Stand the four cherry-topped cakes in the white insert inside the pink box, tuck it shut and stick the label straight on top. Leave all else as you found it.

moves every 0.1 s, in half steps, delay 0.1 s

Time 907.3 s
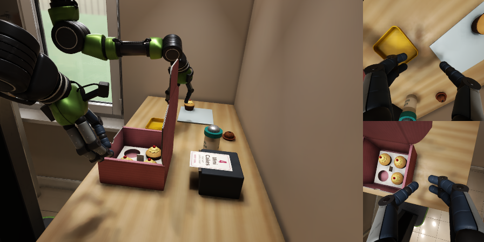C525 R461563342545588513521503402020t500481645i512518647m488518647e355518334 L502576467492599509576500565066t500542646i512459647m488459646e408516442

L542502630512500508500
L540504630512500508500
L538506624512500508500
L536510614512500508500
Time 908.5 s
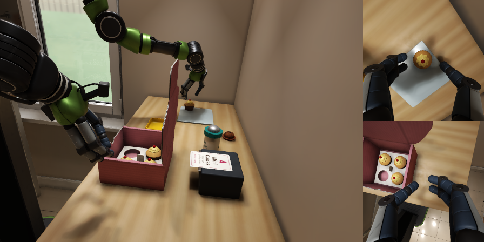C525 R461563342545588513521503402020t500481645i512518647m488518647e355518334 L514581506481596522576501565066t500542646i512459647m488459646e432507454

L498510498
L498528496
L498546496
L496556498
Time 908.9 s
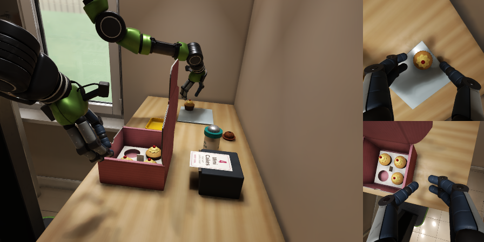C525 R461563342545588513521503402020t500481645i512518647m488518647e355518334 L514585506480595522576500565066t500542646i512459647m488459646e433506455

L496554498
L498548500500500498500
L498532498
L498518498
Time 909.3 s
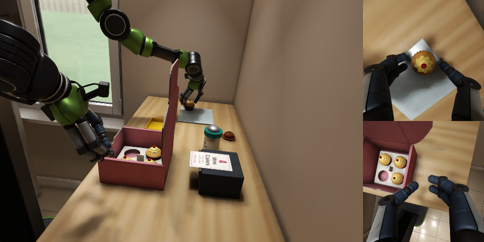C525 R462563342545588512521503402020t500481645i512518647m488518647e355518334 L514593506481595523576500565066t500542646i512459647m488459646e437504456

L498504498
hold
Lt500495500i500505500m500505500
hold
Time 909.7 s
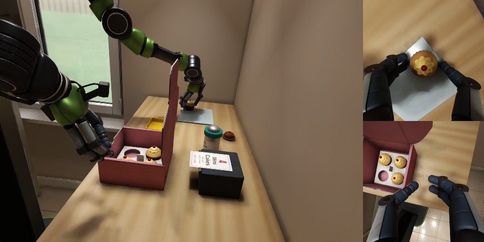C525 R461563342545588512521503402020t500481645i512518647m488518647e355518334 L514595506481596522576500565061t500540646i512461647m488461646e437504456

Lt500495500i500505500m500505500
Lt500495500i500505500m500505500
Lt500495500i500505500m500505500
Lt500495500i500505500m500505500
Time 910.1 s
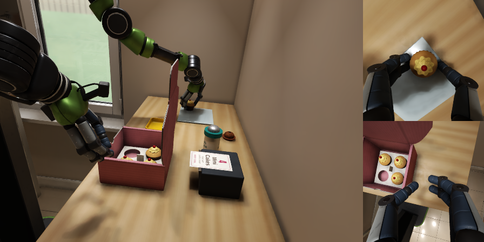C525 R461563342545588512521503402020t500481645i512518647m488518647e355518334 L514595506481596522576500565051t500535646i512466647m488466647e437504456

Lt500495500i500505500m500505500
Lt500499500i500501500m500505500
Lm500505500
Lt500496499i500503499m500501500
Lt500495499i500504499
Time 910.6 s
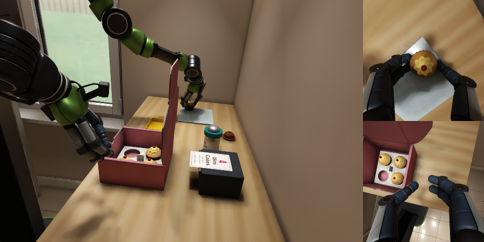C525 R461563342545588512521503402020t500481645i512518647m488518647e355518334 L514595506481596522576500565047t500533646i512468647m488471647e437504456

hold
Lm500502499
hold
hold
